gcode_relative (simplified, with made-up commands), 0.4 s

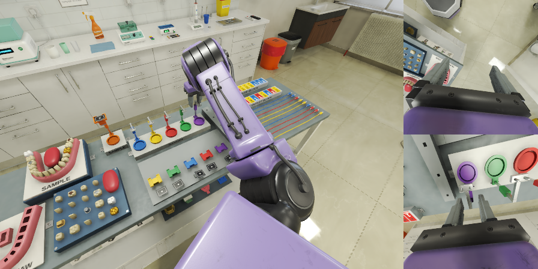R 541 -587 116, 9 -3 -100, 38 93 1, 36. L 380 447 343, 0 0 -100, 0 100 0, 94. Base. Head -53 48. Camera 98 -63 649, 40 -53 -75, -80 -61 0

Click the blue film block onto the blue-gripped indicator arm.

T1 G91 G1 X-36.0 Y33.7 Z39.2 A0.2 B1.4 C0.0 S69.4
